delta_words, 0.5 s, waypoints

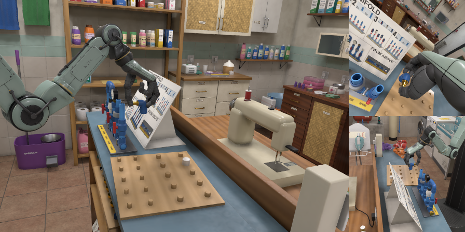R -113 279 973, -4 100 -2, 93 4 37, 44, tips 20 23 148, 32 86 150, 8 86 150, -14 52 68. Camera 500, 2 32 95, 100 -6 0

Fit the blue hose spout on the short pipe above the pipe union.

R left 86 up 49 away 65 ccw 2 tipleft 1 close 15t501520496i498489498m500490497r500500500
